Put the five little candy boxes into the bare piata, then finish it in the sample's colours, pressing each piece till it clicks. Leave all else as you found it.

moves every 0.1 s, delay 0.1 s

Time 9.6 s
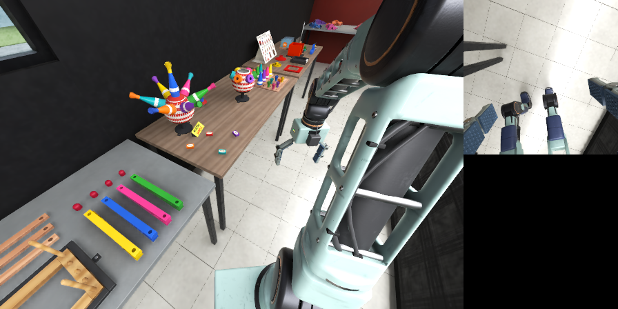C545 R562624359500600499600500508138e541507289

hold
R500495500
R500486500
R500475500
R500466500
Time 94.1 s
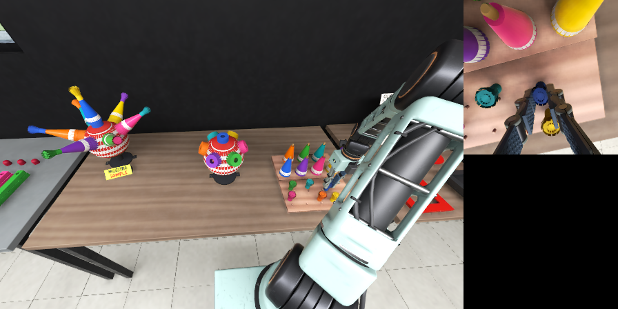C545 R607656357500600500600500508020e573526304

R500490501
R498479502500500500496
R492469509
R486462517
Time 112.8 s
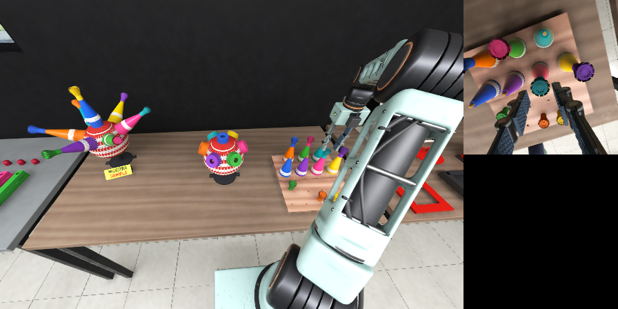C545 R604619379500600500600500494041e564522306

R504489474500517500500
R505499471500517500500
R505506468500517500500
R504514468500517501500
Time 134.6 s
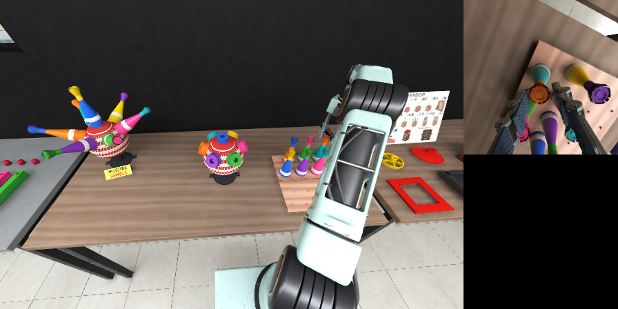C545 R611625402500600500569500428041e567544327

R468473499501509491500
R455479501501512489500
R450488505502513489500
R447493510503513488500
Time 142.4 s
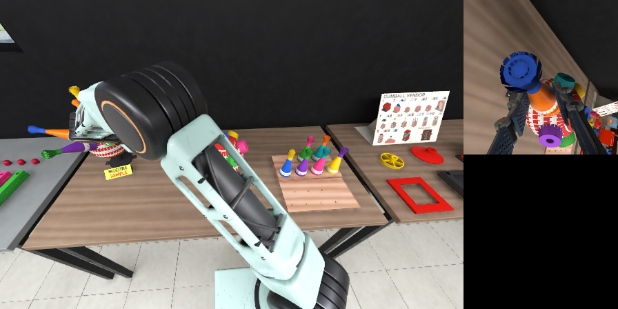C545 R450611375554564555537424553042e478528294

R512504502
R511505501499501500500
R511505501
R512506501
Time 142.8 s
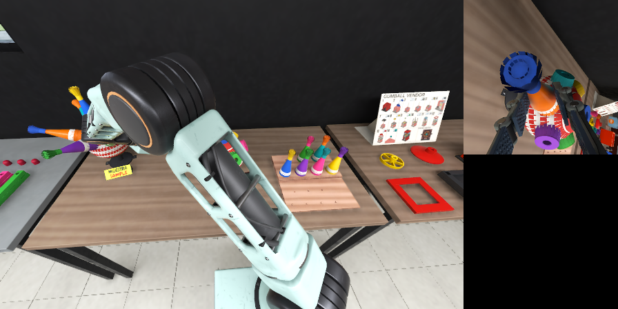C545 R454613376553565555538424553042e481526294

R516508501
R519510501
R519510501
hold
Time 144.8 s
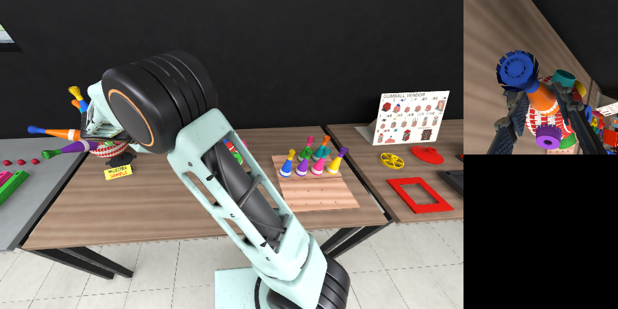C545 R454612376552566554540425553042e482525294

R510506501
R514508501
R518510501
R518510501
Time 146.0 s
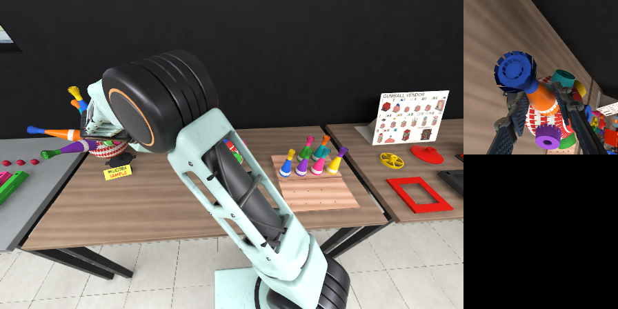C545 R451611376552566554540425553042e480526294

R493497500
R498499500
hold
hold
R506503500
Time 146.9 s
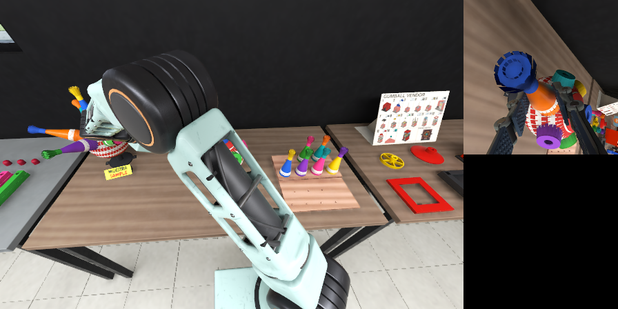C545 R454612376552566554541425553042e481526294

R511505501e507497503
R514507501
R518509501
R518510501
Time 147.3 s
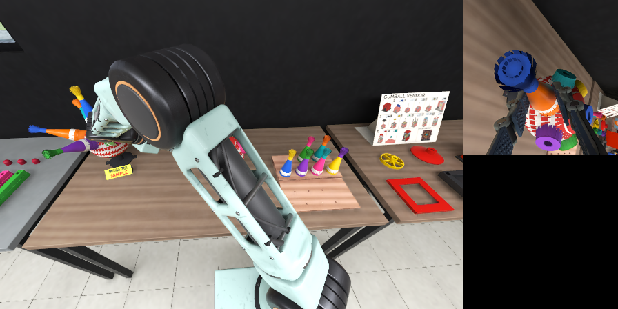C545 R456613376551566555540425553042e484524295

hold
hold
hold
R505501500
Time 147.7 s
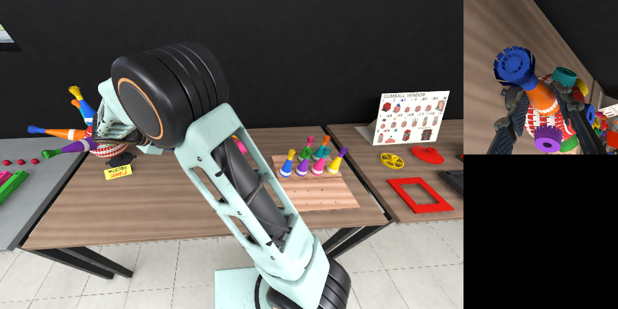C545 R458614376551566554540425553042e484524295

R502500500499502499516
R501499500
hold
hold
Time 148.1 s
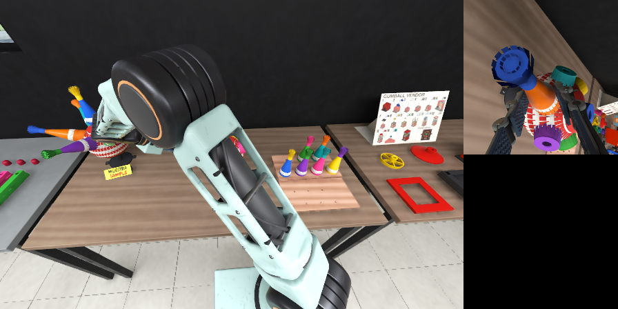C545 R458614376553566553541425553059e483525295

R498499498
R493493493500501501500
R489485488501503502500
R488474484502506503500
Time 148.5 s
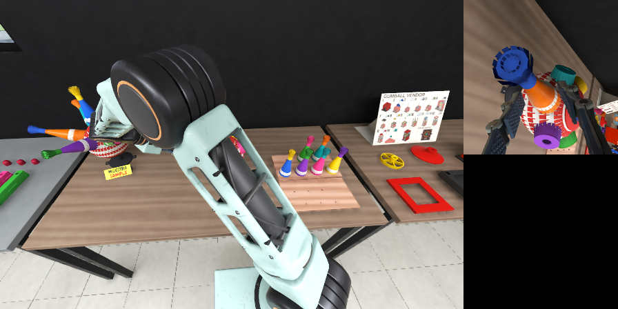C545 R456612374553567552542426552058e483524294

R492467484503510504500
R508466493504513505500
R525468504505516506500
R536476513506517506500
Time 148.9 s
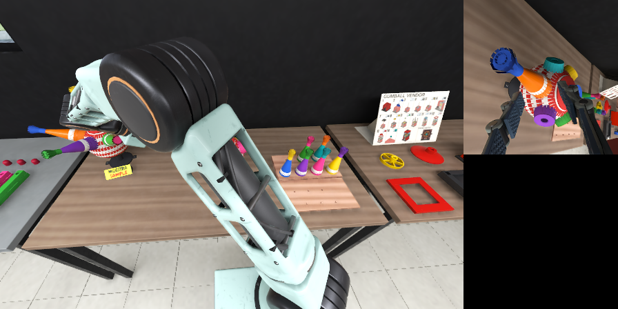C545 R457598370556568547555427540058e487520291

R538481516506516505500
R540484518506516504500
R541486520507517504500
R541488521507517504500
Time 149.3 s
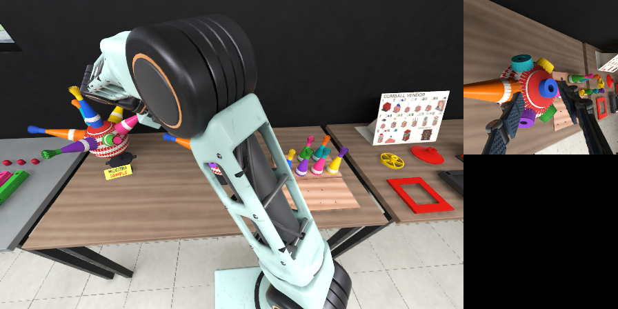C545 R473590377562569539568429518058e493518293

R542488521508517503500
R542489521508516503500
R541491522508516503500
R542493523508516502500
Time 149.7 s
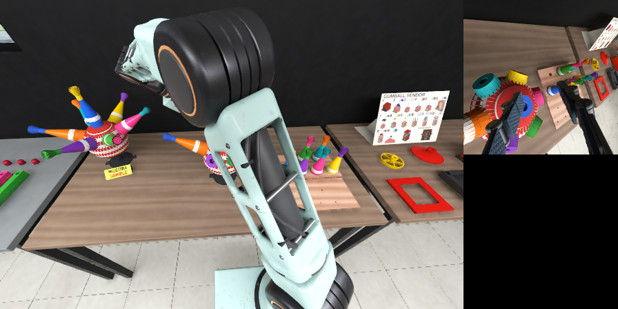C545 R494584387567568529573433488058e497518297

R543494524508516501500
R543495523509516501500
R543497523510516501500
R544500523510516500500
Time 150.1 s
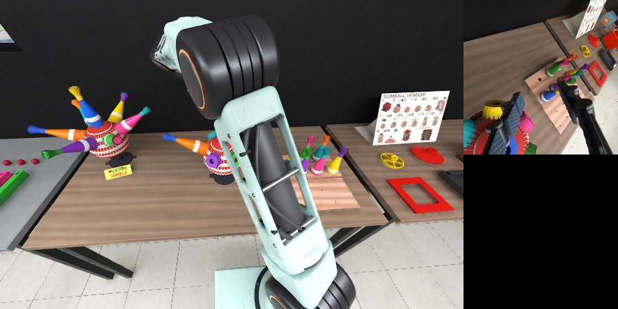C545 R511582396571567521569437465058e499521304

R544503523509515499500
R544507522509515499500
R544510520510515499500
R543516518511515499500
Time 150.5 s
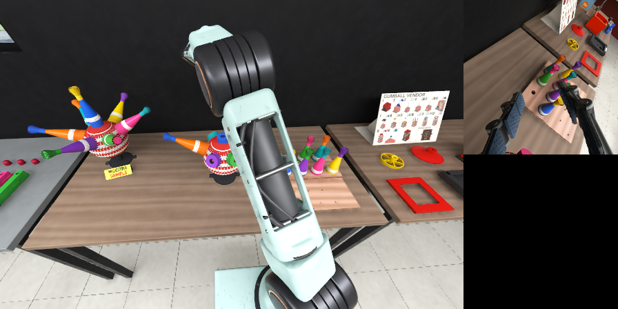C545 R533585406577563511555444438058e501528315

R542522515511514498500
R540527511511514497500
R537532508511514497500
R533537504511514497500
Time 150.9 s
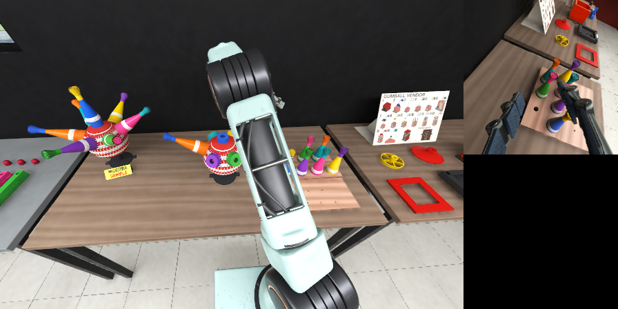C545 R549595411580560505539453421058e503536324

R528540500511514497500
R525543497511514496500
R525544495511514496500
R522544494512513496500
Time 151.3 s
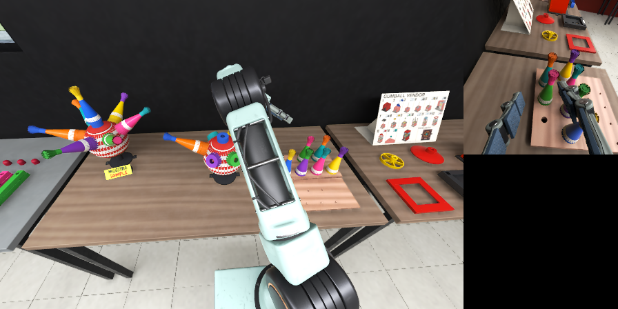C545 R561613411584555496518466408058e503547332

R521544493512513495500
R519544492512512494500
R520544491512512494500e501530514
R520543490512511495500
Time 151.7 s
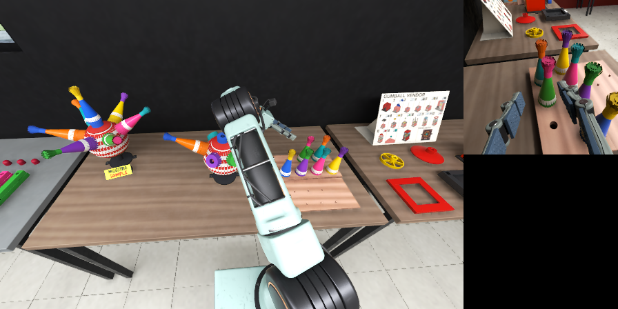C545 R570632407586549488496483402058e502560339

R520538491511510495500
R517528492509508495500
R512516495506505497500
R507508497
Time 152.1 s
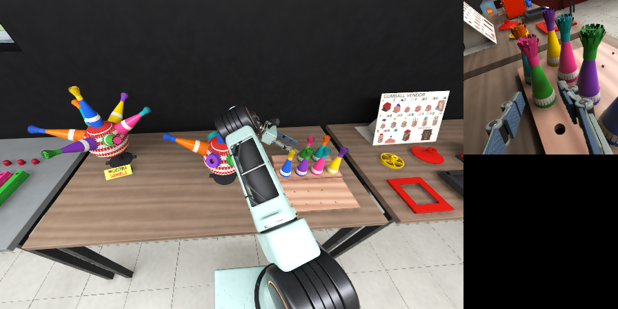C545 R579647404588544483481500402058e503571342

hold
hold
hold
hold
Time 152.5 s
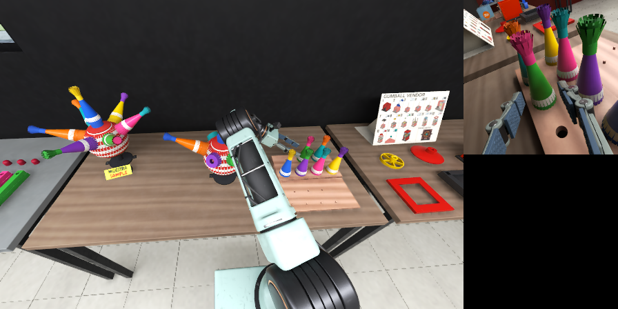C545 R580648403588544483481500402058e503571343

R506503500
R512507500
R516510499
R516509498
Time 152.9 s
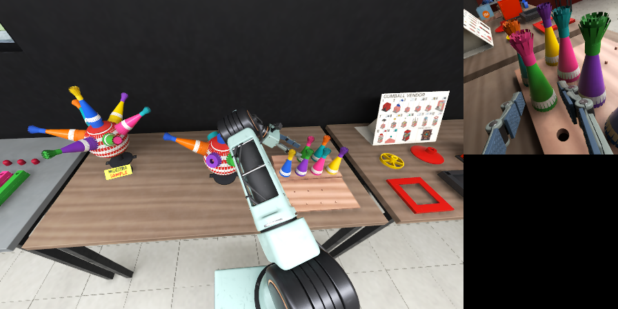C545 R583650403588544482481500402058e505573344

R514507498
R511506498500500500483
R507504498
R503501499
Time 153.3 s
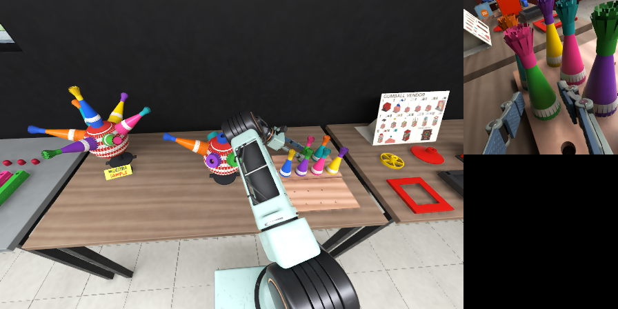C545 R589653402588544482480500402054e507574344

hold
hold
hold
hold
R500489500
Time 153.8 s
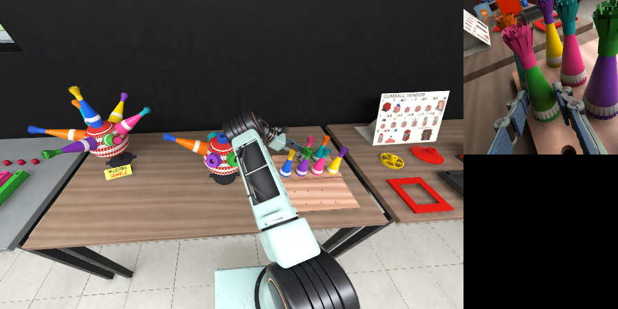C545 R589653402588544482480500402043e507574344

R498476500502501502500
R489467499505503506500
R480462496508505510500
R473461494509506512500
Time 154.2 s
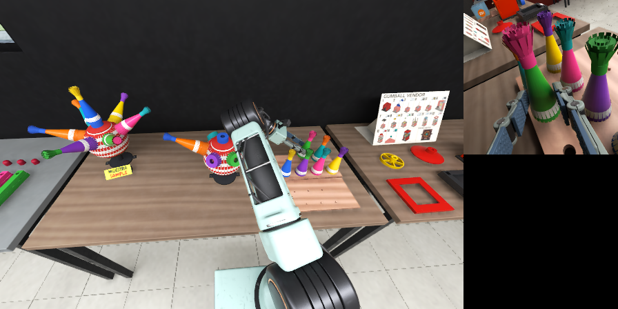C545 R583638401582555483475507403043e507560340

R470460492510508513500
R470462491509509514500
R470460489509509514500
R474459484509510514500e513458473
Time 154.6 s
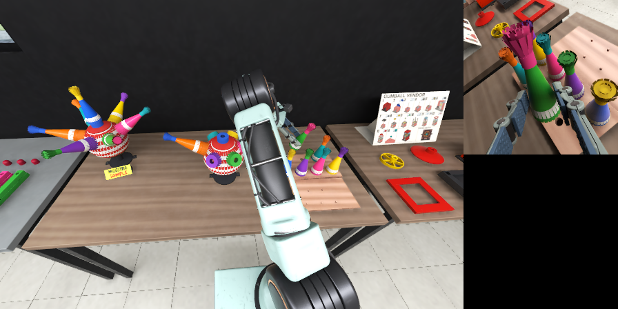C545 R569621397566573483462514409043e509540329

R478461479508510514500
R481467471507510514500
R478474463506511514500
R474482460506511514500
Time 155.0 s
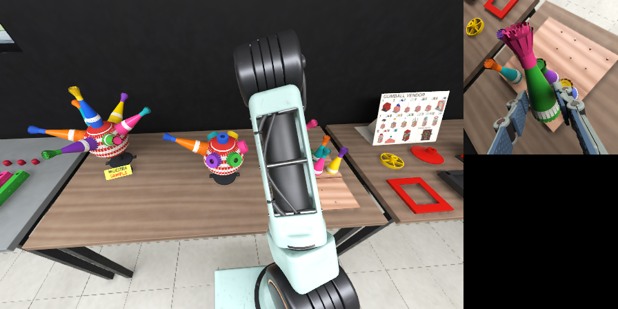C545 R560607383547587484445514417043e514522314

R471489459506512514500
R467494459505512514500
R465497461504512514500
R463499462503513515500
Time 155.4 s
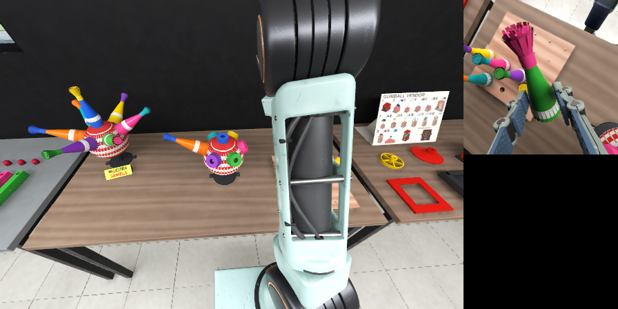C545 R547605367528595486432509428043e519510295

R462500463502513515500
R460502465501512515500
R459503467501512515500
R458505470501512514500
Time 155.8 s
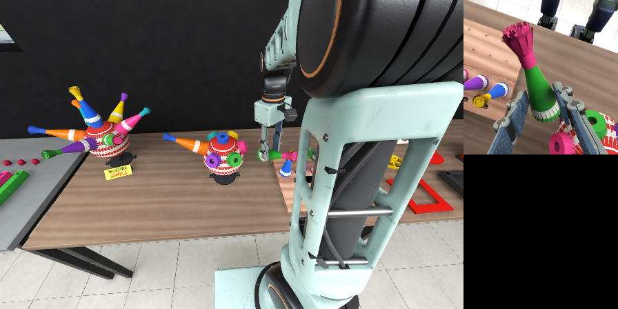C545 R529606352504599487419495442043e525505280

R460506476500511513500
R468507487499509510500
R478507497499506507500
R490505502499503504500
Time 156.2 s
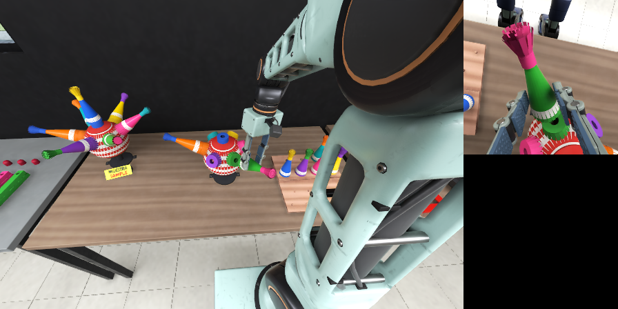C545 R515608345487598488413483453043e527503274

hold
R500500500
hold
R500500500500500500497
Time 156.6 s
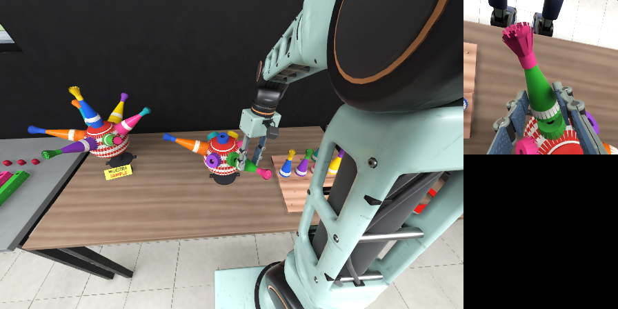C545 R515609346486598487413481454043e527504275

hold
R499502503
R495504508501500500500
R493506512
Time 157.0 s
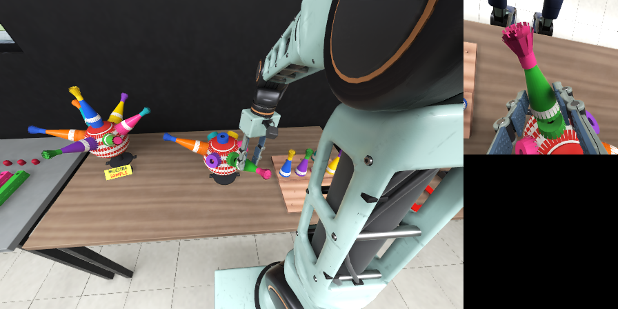C545 R514610347486598488413482454043e526504277

R493507512
R493506511
R494506509
R492506511
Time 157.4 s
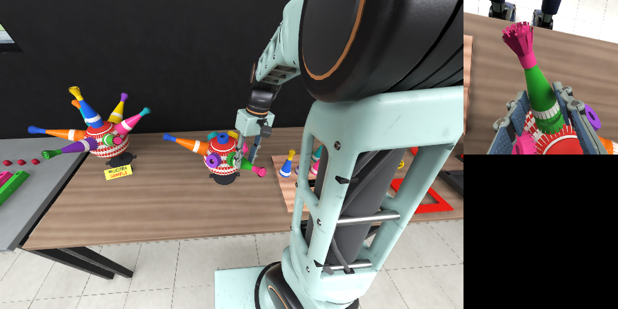C545 R511612351486598487413481454043e523505282

R490509515
R494507509
hold
R494505507502501501500
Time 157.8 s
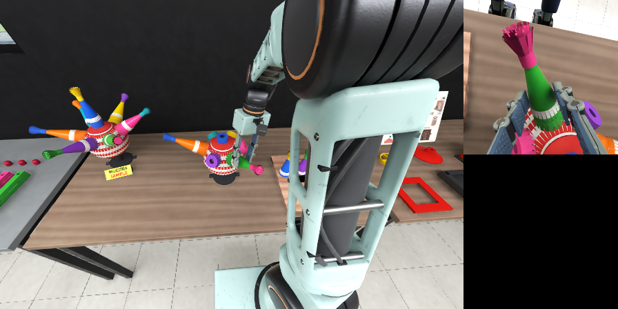C545 R510613354486598486413482454043e521506286

hold
hold
R497503503
R499501500502500501515
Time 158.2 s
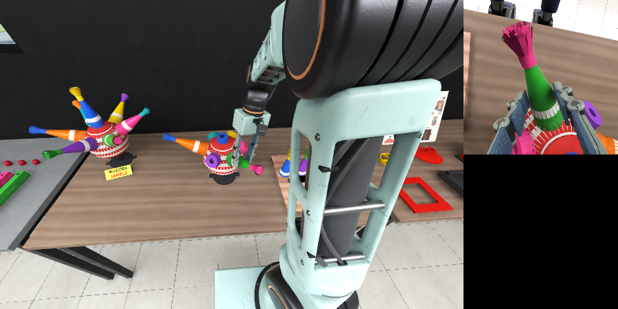C545 R510613354486598487413482454043e521506285

R500500499
hold
hold
R501498500
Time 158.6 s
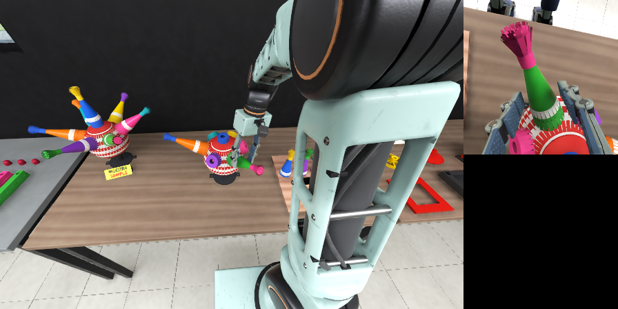C545 R510613353486598488413482454058e522506283

R502488501500500499500
R505477504500499498500
R514471511500495495500
R525473520500492491500
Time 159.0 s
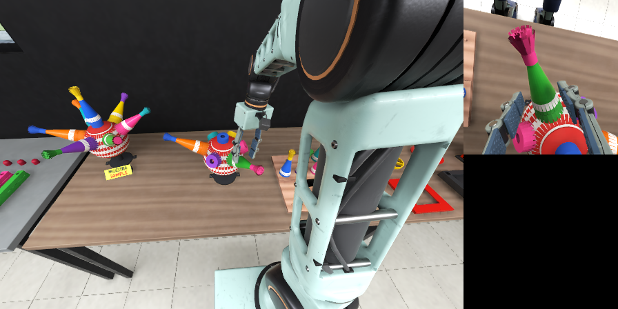C545 R513605355490599488414485451058e523505282

R535486528499490488500
R540499533498489486500
R542509534498488485500
R542513534498487485500
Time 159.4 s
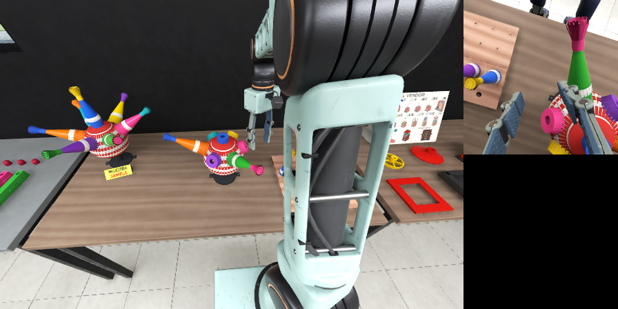C545 R530602368511598486422500437058e519510294

R540514532497488485500
R540516533496488485500
R539517533496488485500
R539518533496488485500
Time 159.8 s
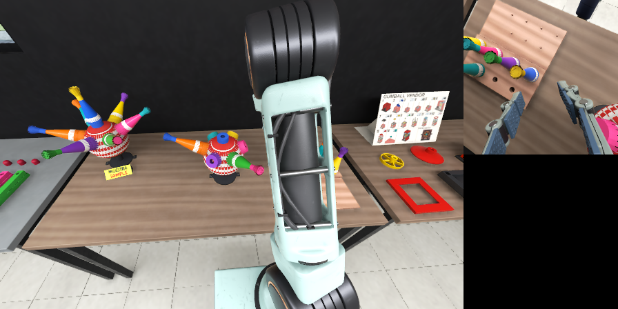C545 R548609383535592483436511424058e515520311

R537519533495488486500
R537521533494488485500
R537526530493489485500
R536530525493489485500
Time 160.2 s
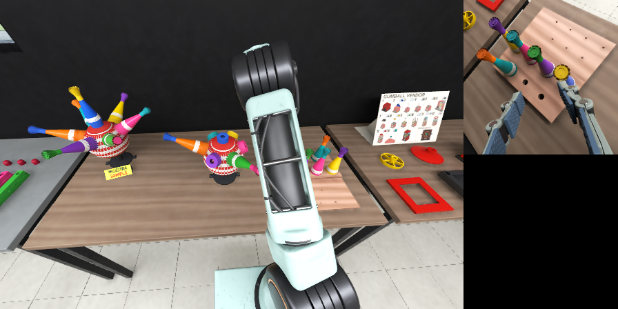C545 R564618396556581482452514413058e512535326

R537534519492489485500
R536537514492490486500
R537538511491491486500
R538538509491491486500
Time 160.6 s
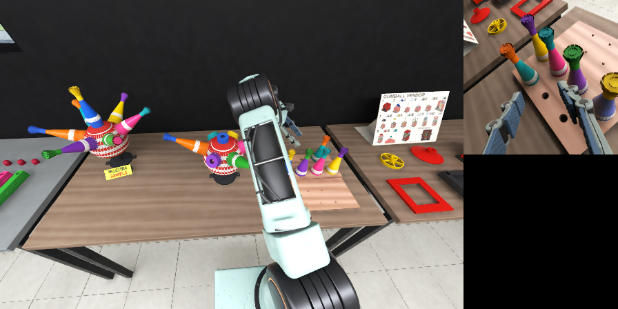C545 R580633403574564481468510406058e511553338

R538536506491491486500
R538533504491492487500
R530525502493494490500
R521516500495496493500
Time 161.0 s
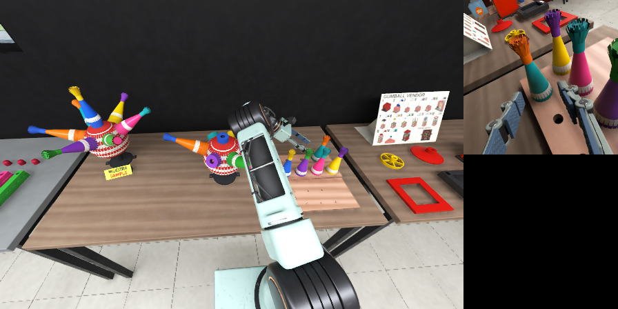C545 R596647405587546482479501402058e512571345

R511507499
hold
R500500499500500500500
hold
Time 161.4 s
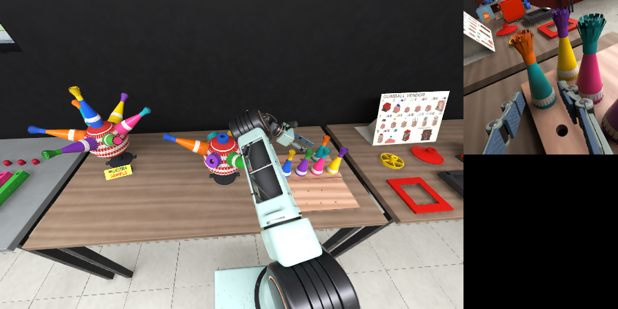C545 R598648405588544482480500402058e512573345

R501501500
R507503500
R513507500
R516509499
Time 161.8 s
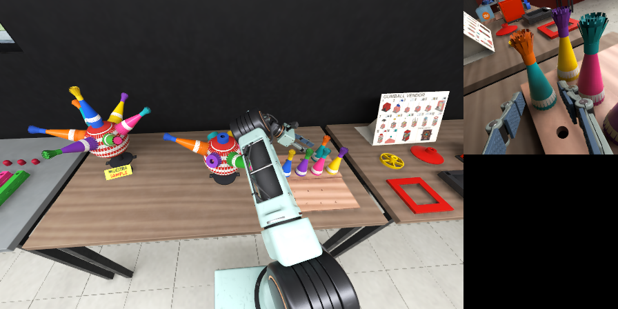C545 R601650405588544482480500402058e514575346

R517509498
R515508497
R511506498500500500483
R506503499
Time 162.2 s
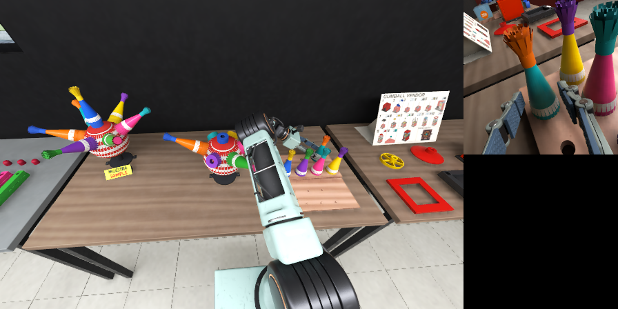C545 R608653404588544482480500402058e517577347

hold
hold
R500500500
hold
hold
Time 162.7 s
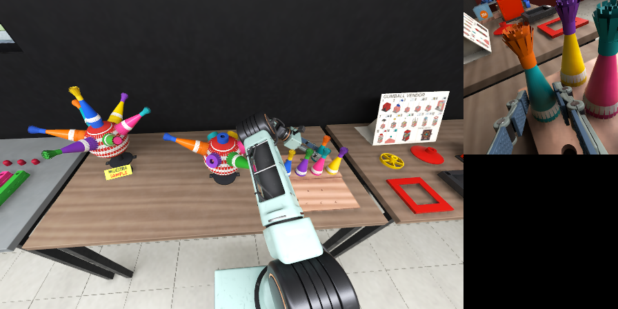C545 R608653404588544482480500402043e517577347

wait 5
R500489500499499501500
R499476500497498502500
R494462499495496504500
R488455497492494506500e499454486
